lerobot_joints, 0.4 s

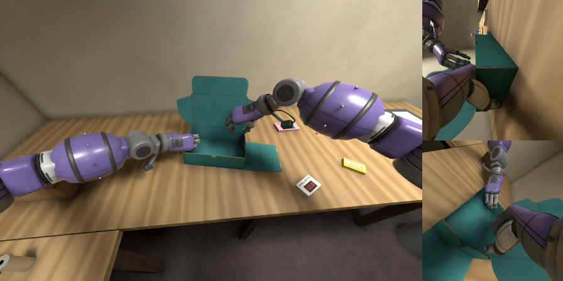R joints 95 45 -72 93 90 -56 -50, 569 -108 108, 31 -3 -95, 9 100 0, 30, tips 15 24 125, 21 69 125, 4 69 126, -13 70 122. L joints 85 50 -86 99 67 -12 -58, 577 90 32, 76 -11 -64, 8 99 -8, 13, tips 15 -33 125, 21 -60 125, 4 -60 126, -13 -61 122. Torso joints 441. Base. Head 0 46. Camera 162 0 475, 69 0 -72, 0 -100 0
{"right_j1.pos": 95.2, "right_j2.pos": 44.9, "right_j3.pos": -72.1, "right_j4.pos": 93.0, "right_j5.pos": 89.8, "right_j6.pos": -55.6, "right_j7.pos": -49.6, "right_grip.pos": 32, "right_thumb_x.pos": 15.3, "right_thumb_y.pos": 23.9, "right_thumb_z.pos": 124.6, "right_index_x.pos": 21.0, "right_index_y.pos": 69.3, "right_index_z.pos": 125.2, "right_middle_x.pos": 3.9, "right_middle_y.pos": 69.5, "right_middle_z.pos": 125.6, "right_ring_x.pos": -12.5, "right_ring_y.pos": 69.6, "right_ring_z.pos": 121.9, "left_j1.pos": 85.4, "left_j2.pos": 50.2, "left_j3.pos": -86.2, "left_j4.pos": 99.2, "left_j5.pos": 67.1, "left_j6.pos": -12.4, "left_j7.pos": -58.4, "left_grip.pos": 13, "left_thumb_x.pos": 14.9, "left_thumb_y.pos": -32.6, "left_thumb_z.pos": 124.8, "left_index_x.pos": 20.7, "left_index_y.pos": -60.5, "left_index_z.pos": 125.4, "left_middle_x.pos": 4.2, "left_middle_y.pos": -60.2, "left_middle_z.pos": 125.6, "left_ring_x.pos": -12.7, "left_ring_y.pos": -61.4, "left_ring_z.pos": 121.6, "t1.pos": 440.7, "forward.pos": 0.0, "left.pos": 0.0, "turn_left.pos": 0.0, "pan.pos": -0.1, "tilt.pos": 46.1}

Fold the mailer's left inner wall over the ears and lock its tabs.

{"right_j1.pos": 94.5, "right_j2.pos": 47.8, "right_j3.pos": -70.7, "right_j4.pos": 92.4, "right_j5.pos": 92.4, "right_j6.pos": -57.0, "right_j7.pos": -52.0, "right_grip.pos": 31, "right_thumb_x.pos": 15.3, "right_thumb_y.pos": 24.2, "right_thumb_z.pos": 124.6, "right_index_x.pos": 20.9, "right_index_y.pos": 69.4, "right_index_z.pos": 125.2, "right_middle_x.pos": 3.8, "right_middle_y.pos": 69.4, "right_middle_z.pos": 125.6, "right_ring_x.pos": -12.6, "right_ring_y.pos": 69.5, "right_ring_z.pos": 121.9, "left_j1.pos": 83.8, "left_j2.pos": 50.0, "left_j3.pos": -85.5, "left_j4.pos": 98.5, "left_j5.pos": 64.8, "left_j6.pos": -11.3, "left_j7.pos": -58.2, "left_grip.pos": 12, "left_thumb_x.pos": 14.9, "left_thumb_y.pos": -33.6, "left_thumb_z.pos": 124.8, "left_index_x.pos": 20.6, "left_index_y.pos": -60.5, "left_index_z.pos": 125.3, "left_middle_x.pos": 4.2, "left_middle_y.pos": -60.1, "left_middle_z.pos": 125.6, "left_ring_x.pos": -12.5, "left_ring_y.pos": -61.8, "left_ring_z.pos": 121.5, "t1.pos": 440.3, "forward.pos": 0.1, "left.pos": 0.0, "turn_left.pos": 0.0, "pan.pos": 0.0, "tilt.pos": 46.1}
